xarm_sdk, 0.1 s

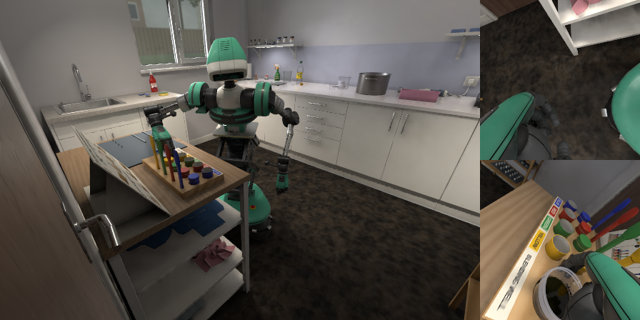R 510 -202 898, 6 1 -100, 62 78 5, 83, tips 15 -2 124, 24 98 125, 6 95 125, -10 40 59, -22 41 52. L 172 334 515, -43 0 -90, -90 0 43, 12, tips 17 -28 107, 18 -67 108, 6 -43 74, -10 -40 66, -22 -39 59. Base. Camera 1353 398 1347, -86 -24 -46, -25 97 -3
right.set_servo_cartesian([509.8, -202.0, 897.6, 177.4, 2.0, 141.6])
right.set_gripper_position(738)
right.move_thumb(14.6, -1.9, 124.3)
right.move_index(23.6, 97.8, 125.2)
right.move_middle(6.0, 95.1, 125.3)
right.move_ring(-9.7, 40.5, 58.7)
right.move_little(-21.9, 40.6, 52.1)
left.set_servo_cartesian([172.4, 334.3, 515.1, 154.4, 0.1, -89.9])
left.set_gripper_position(108)
left.move_thumb(17.1, -27.7, 106.7)
left.move_index(17.5, -66.7, 107.6)
left.move_middle(6.5, -43.1, 74.1)
left.move_ring(-10.1, -40.4, 66.3)
left.move_little(-21.6, -38.6, 59.5)
base.move(0.0, 0.0, 0.0)

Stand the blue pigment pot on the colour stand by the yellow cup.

right.set_servo_cartesian([509.9, -202.6, 896.7, 177.2, 2.0, 141.6])
right.set_gripper_position(850)
right.move_thumb(15.2, -12.1, 122.9)
right.move_index(24.1, 100.6, 125.2)
right.move_middle(6.0, 99.3, 125.2)
right.move_ring(-9.8, 41.0, 62.1)
right.move_little(-20.9, 39.6, 58.1)
left.set_servo_cartesian([172.4, 334.2, 515.3, 154.4, 0.1, -89.9])
left.move_thumb(17.0, -27.7, 106.7)
left.move_index(16.7, -66.6, 107.5)
left.move_middle(6.5, -43.1, 74.2)
left.move_ring(-10.2, -39.7, 65.9)
left.move_little(-21.4, -38.6, 59.5)
